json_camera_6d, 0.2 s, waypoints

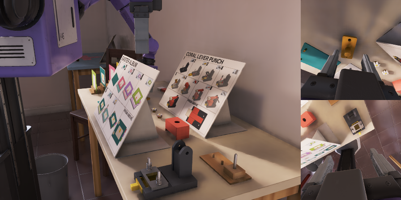R -20 -127 594, 1 95 30, 4 30 -95, 94. L -27 -56 1291, -12 98 13, 78 18 -60, 58. Base. Camera 1190, -1 -95 -30
{"right": {"position": [-0.020, -0.127, 0.594], "rotation": [0.999, -0.021, 0.036, 0.041, 0.300, -0.953], "gripper": 0.094}, "left": {"position": [-0.027, -0.056, 1.291], "rotation": [0.609, -0.035, 0.792, 0.784, 0.175, -0.596], "gripper": 0.058}, "base": [0.000, 0.000, 0.000]}

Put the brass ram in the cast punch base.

{"right": {"position": [-0.021, -0.127, 0.594], "rotation": [0.999, -0.021, 0.036, 0.041, 0.300, -0.953], "gripper": 0.094}, "left": {"position": [-0.032, -0.045, 1.293], "rotation": [0.603, -0.040, 0.797, 0.789, 0.174, -0.589], "gripper": 0.058}, "base": [0.000, 0.000, 0.001]}
